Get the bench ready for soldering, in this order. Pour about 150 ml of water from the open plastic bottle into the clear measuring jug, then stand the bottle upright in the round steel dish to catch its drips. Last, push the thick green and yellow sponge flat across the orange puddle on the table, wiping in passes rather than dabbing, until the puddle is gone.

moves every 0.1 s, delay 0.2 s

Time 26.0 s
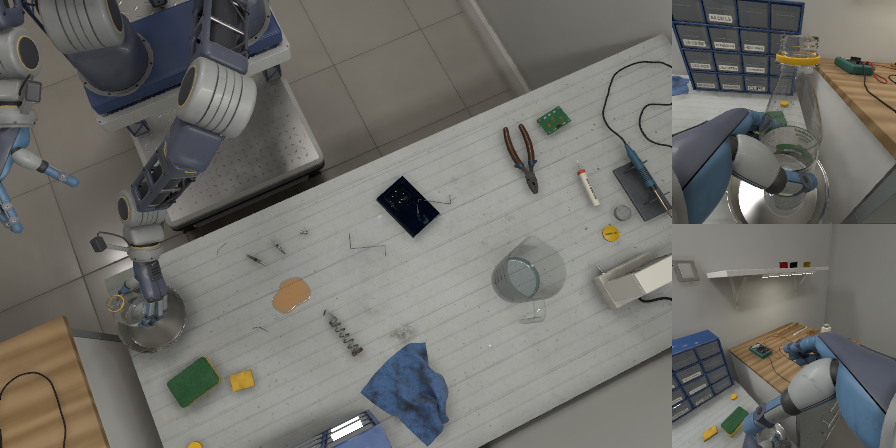C575 R397691312556557440433488426081t513490603i518589604m503590605r489590602e381628429 L403774281444560443429500570057t514495605i517426605m503424605r489427602e458687354

Lt499513498i500488499
Lr500493500
hold
Lt499500500
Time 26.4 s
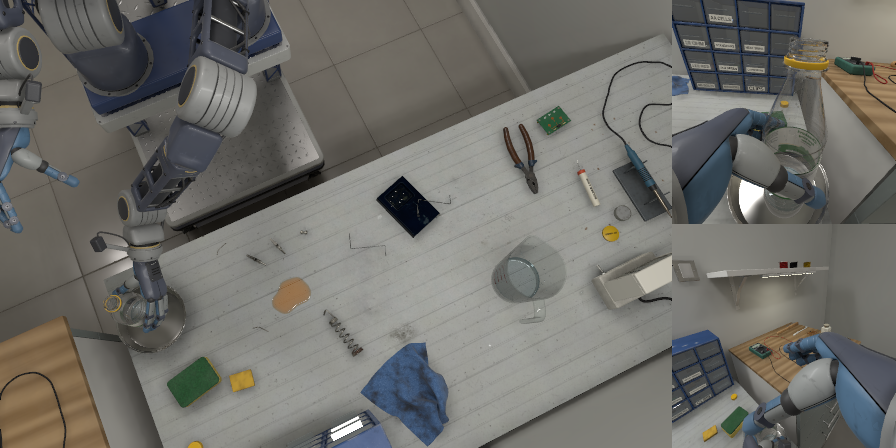C575 R397691312556557440433488426081t513490603i518589604m503590605r489590602e381628429 L403773281444560443429500570081t514510603i518411604m503411605r489412602e458687354

hold
hold
hold
hold
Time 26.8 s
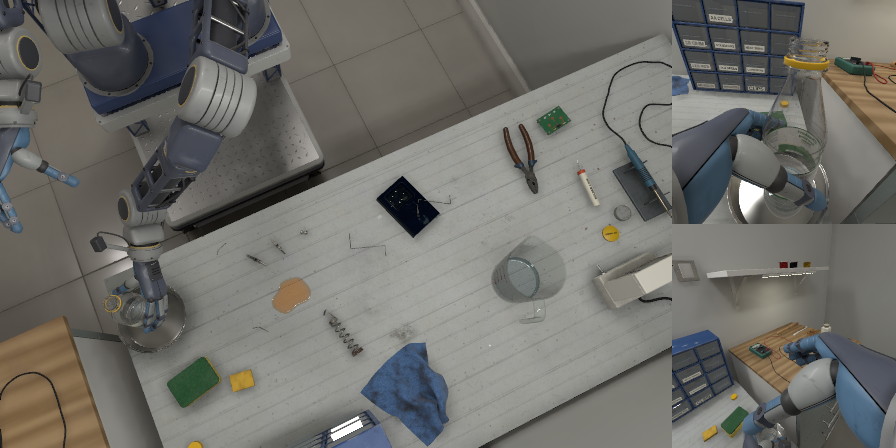C575 R397691312556557440433488426081t513490603i518589604m503590605r489590602e381628429 L403773281444560443429500570081t513511603i518411604m503410605r489410603e458687354

hold
hold
hold
hold
